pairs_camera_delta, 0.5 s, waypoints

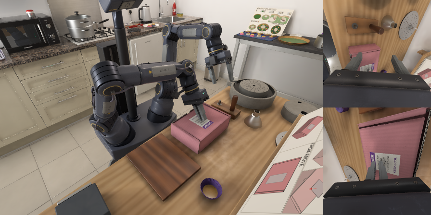R 178 44 751, 39 90 17, -55 8 83, 9. L 285 -130 806, 26 96 12, 59 -6 -81, 80. Base. Camera 586, -3 -80 -60

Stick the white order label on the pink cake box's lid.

R: position x=-4 y=+0 z=+5 rotation rx=+0.0 ry=+0.0 rz=+0.1 grip=+1 | L: position x=+0 y=+0 z=+0
